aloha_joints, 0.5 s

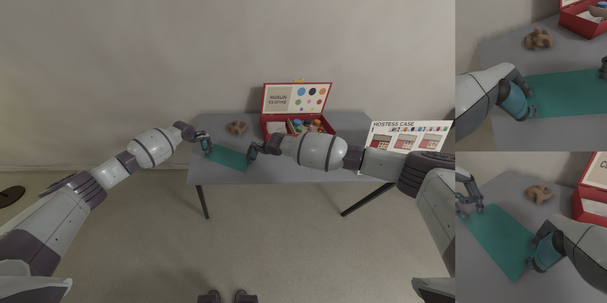R joints 73 45 -92 94 51 -40 71, 696 -124 25, -16 35 -92, 99 1 -17, 13, tips 21 35 153, 23 82 155, 9 54 93. L joints 59 34 -62 78 61 -54 33, 759 112 26, -26 -31 -92, -96 17 21, 14, tips 21 -34 153, 23 -82 155, 9 -55 93. Torso joints 554. Base. Head 0 48. Camera 126 0 733, 67 0 -74, 0 -100 0
[1.024, 0.600, -1.078, 1.358, 1.071, -0.944, 0.583, 0.12, 0.021, -0.034, 0.153, 0.023, -0.082, 0.155, 0.009, -0.055, 0.093, 1.280, 0.792, -1.612, 1.634, 0.892, -0.703, 1.239, 0.11, 0.021, 0.035, 0.153, 0.023, 0.082, 0.155, 0.009, 0.054, 0.093, 0.554, 0.000, 0.000, 0.000, 0.000, 0.837]

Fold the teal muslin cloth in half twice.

[1.056, 0.545, -1.079, 1.270, 1.123, -0.950, 0.476, 0.12, 0.021, -0.034, 0.153, 0.022, -0.083, 0.155, 0.009, -0.054, 0.092, 1.228, 0.829, -1.588, 1.741, 0.780, -0.737, 1.344, 0.11, 0.021, 0.035, 0.153, 0.023, 0.082, 0.154, 0.009, 0.055, 0.093, 0.554, 0.000, 0.000, 0.000, 0.002, 0.836]
